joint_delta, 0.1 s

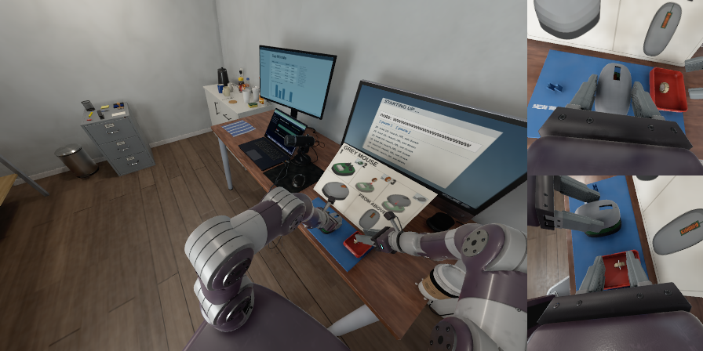R joints 5 42 13 96 75 41 45, 539 -89 89, 27 61 -75, 91 -41 -1, 40. L joints -13 8 82 57 151 18 20, 563 39 65, 69 -31 -65, -41 -91 0, 61. Torso joints 675. Base. Camera 12 46 757, 61 41 -68, 56 -83 0

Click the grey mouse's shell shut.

L502518505484506507492493 B500500500
